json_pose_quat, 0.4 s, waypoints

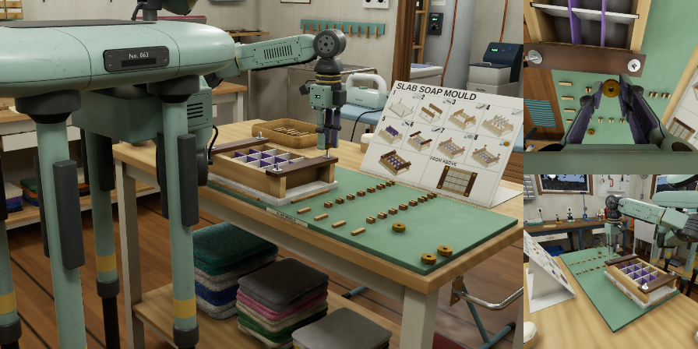R 618 -100 996, 0 -1 -100, 100 -1 0, 27. Base. Camera -531 -917 1354, 71 64 -31, 67 -74 1
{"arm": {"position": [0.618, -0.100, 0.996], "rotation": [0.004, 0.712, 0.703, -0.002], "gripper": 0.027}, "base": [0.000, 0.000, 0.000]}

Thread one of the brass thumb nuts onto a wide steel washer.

{"arm": {"position": [0.650, 0.016, 0.997], "rotation": [0.001, 0.615, 0.789, 0.002], "gripper": 0.017}}
